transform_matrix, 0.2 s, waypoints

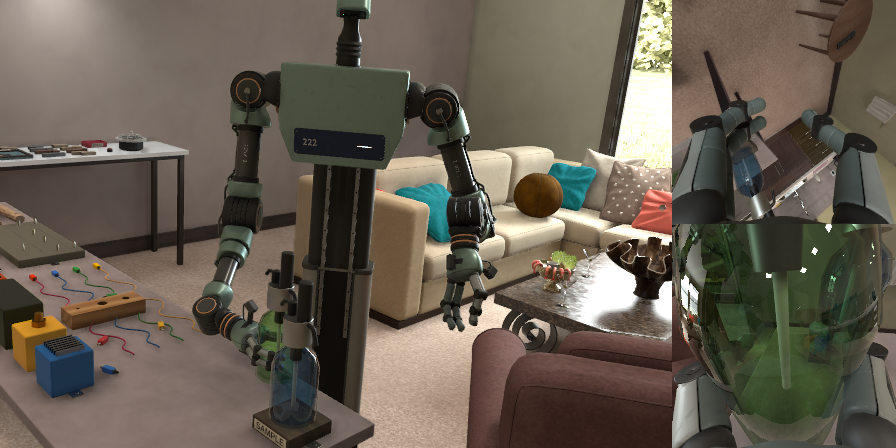R 490 -36 88, 46 88 -10, 89 -46 2, 61, tips 0 -42 144, 12 35 145, -12 36 145. L 493 319 213, 58 5 -81, 70 47 53, 39, tips 0 29 146, 12 -28 147, -12 -28 147. Base. Camera 1736 165 720, -96 -9 -26, -12 99 7
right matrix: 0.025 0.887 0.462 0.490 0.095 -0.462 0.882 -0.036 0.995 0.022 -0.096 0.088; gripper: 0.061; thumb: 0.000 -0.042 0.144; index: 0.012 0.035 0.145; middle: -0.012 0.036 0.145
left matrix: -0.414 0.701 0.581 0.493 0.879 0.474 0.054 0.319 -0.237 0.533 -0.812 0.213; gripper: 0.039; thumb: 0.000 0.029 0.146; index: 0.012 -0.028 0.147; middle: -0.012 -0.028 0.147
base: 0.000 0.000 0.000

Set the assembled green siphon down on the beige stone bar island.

right matrix: 0.043 0.879 0.476 0.490 0.090 -0.478 0.874 -0.035 0.995 0.006 -0.100 0.081; gripper: 0.046; thumb: 0.000 -0.012 0.138; index: 0.012 0.012 0.141; middle: -0.012 0.014 0.141
left matrix: -0.414 0.701 0.580 0.493 0.879 0.475 0.054 0.319 -0.237 0.532 -0.813 0.212; thumb: 0.000 0.029 0.145; index: 0.012 -0.028 0.146; middle: -0.012 -0.028 0.146
